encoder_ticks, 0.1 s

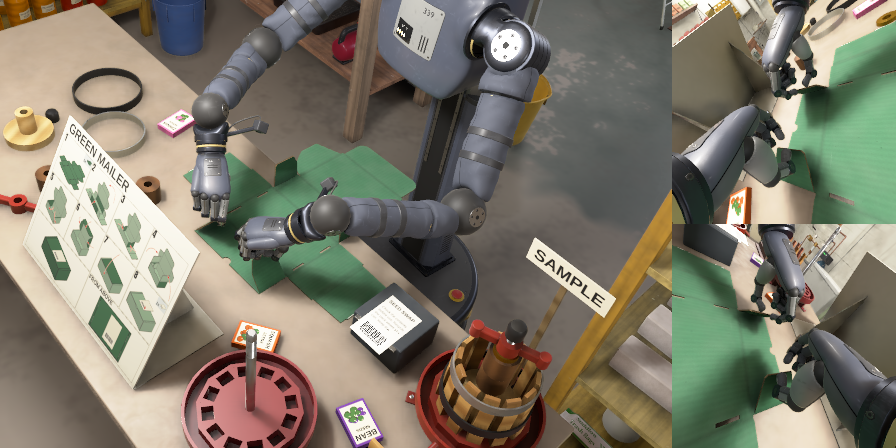R joints 50 12 -49 71 60 -56 -25, 630 31 53, 9 15 -99, 50 85 17, 7, tips 18 31 107, 18 63 108, 6 43 74, -10 40 66, -21 39 59. L joints 33 21 -19 84 56 -70 -34, 619 151 52, 11 -14 -98, -63 75 -17, 7, tips 18 -32 108, 18 -63 108, 7 -44 74, -9 -40 66, -22 -39 59. Torso joints 688. Base. Camera 1146 917 1140, -47 -50 -73, -79 61 10
2614,2185,1496,2852,2733,1408,1768,7,18,31,107,18,63,108,6,43,74,-10,40,66,-21,39,59,2424,2292,1831,3003,2682,1255,1663,7,18,-32,108,18,-63,108,7,-44,74,-9,-40,66,-22,-39,59,688,0,0,2048

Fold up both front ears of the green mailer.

2636,2226,1512,2899,2761,1364,1781,7,18,32,106,18,63,108,6,44,74,-10,40,66,-22,39,60,2444,2327,1854,3030,2715,1207,1674,7,17,-31,107,18,-63,108,7,-44,74,-9,-40,66,-21,-39,59,688,0,0,2048
